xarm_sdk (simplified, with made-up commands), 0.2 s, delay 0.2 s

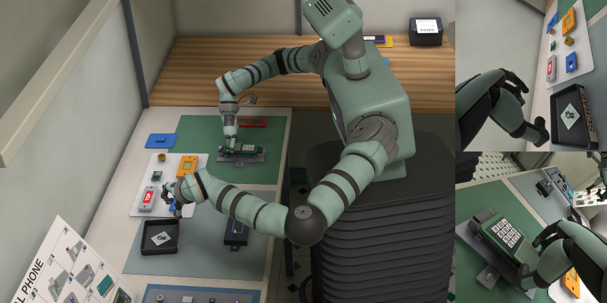R 400 -201 853, 0 0 -100, 25 97 0, 21, tips 13 16 91, 14 61 92, 5 37 58. L 608 154 943, 37 -7 -93, -39 89 -22, 31, tips 13 -10 91, 13 -69 91, 5 -37 62. Base. Camera 499 1518 2096, -4 -81 -59, -99 11 -9
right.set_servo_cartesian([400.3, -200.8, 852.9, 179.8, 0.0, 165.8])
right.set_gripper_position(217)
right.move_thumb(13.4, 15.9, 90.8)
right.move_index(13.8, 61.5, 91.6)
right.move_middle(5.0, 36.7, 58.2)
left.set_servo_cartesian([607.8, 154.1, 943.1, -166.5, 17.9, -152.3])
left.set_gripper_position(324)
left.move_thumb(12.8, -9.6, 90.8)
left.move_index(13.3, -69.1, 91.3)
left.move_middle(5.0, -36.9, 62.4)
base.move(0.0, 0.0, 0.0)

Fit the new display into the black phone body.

right.set_servo_cartesian([400.3, -201.1, 855.5, 179.8, -0.1, 165.7])
right.set_gripper_position(62)
right.move_thumb(14.2, 22.4, 89.5)
right.move_index(14.7, 54.7, 90.1)
right.move_middle(5.0, 36.7, 53.3)
left.set_servo_cartesian([607.9, 153.7, 943.1, -166.6, 17.9, -152.3])
left.set_gripper_position(328)
left.move_thumb(13.2, -9.4, 90.7)
left.move_index(13.2, -69.3, 91.4)
left.move_middle(5.0, -36.9, 62.5)
base.move(0.2, 0.0, 0.0)
